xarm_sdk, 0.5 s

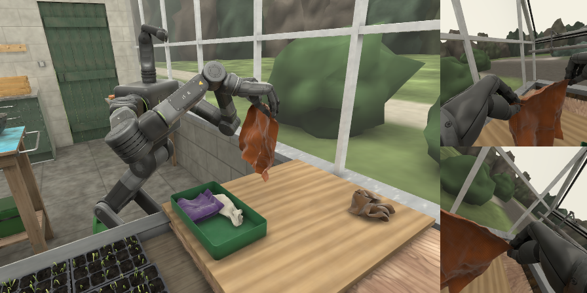R 573 -213 1172, 44 15 -88, 84 27 47, 0, tips 15 39 125, 22 51 126, 4 47 126, -12 47 122, -28 49 109. L 487 -9 1172, 51 -51 -70, -86 -21 -47, 0, tips 14 -36 125, 21 -49 125, 4 -49 125, -13 -48 121, -28 -49 110. Base. Camera 667 -1041 1379, -29 89 -36, 95 30 -4
right.set_servo_cartesian([573.4, -213.3, 1171.9, 152.2, -0.4, 107.9])
right.set_gripper_position(0)
right.move_thumb(14.9, 39.3, 125.1)
right.move_index(22.0, 51.0, 125.9)
right.move_middle(4.1, 47.2, 126.1)
right.move_ring(-12.3, 46.9, 121.9)
right.move_little(-28.0, 48.7, 109.2)
left.set_servo_cartesian([487.1, -9.3, 1172.4, -146.1, -32.7, -96.3])
left.set_gripper_position(0)
left.move_thumb(14.0, -35.9, 124.9)
left.move_index(21.5, -49.2, 125.3)
left.move_middle(4.4, -49.0, 124.9)
left.move_ring(-13.0, -47.6, 121.3)
left.move_little(-27.9, -48.8, 109.6)
base.move(0.0, 0.0, 0.0)

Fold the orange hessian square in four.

right.set_servo_cartesian([555.4, -252.5, 1170.1, 152.3, -0.3, 102.9])
right.move_thumb(16.5, 53.0, 120.8)
right.move_index(20.8, 42.5, 123.0)
right.move_middle(4.5, 43.1, 124.0)
right.move_ring(-12.3, 46.8, 121.9)
right.move_little(-27.9, 48.7, 109.2)
left.set_servo_cartesian([487.2, -41.8, 1172.0, -146.3, -32.8, -101.3])
left.move_thumb(15.6, -49.6, 120.3)
left.move_index(20.3, -41.0, 121.9)
left.move_middle(4.5, -47.1, 123.8)
left.move_ring(-12.9, -47.2, 121.1)
left.move_little(-27.8, -48.8, 109.6)
base.move(-1.0, -8.4, 4.6)
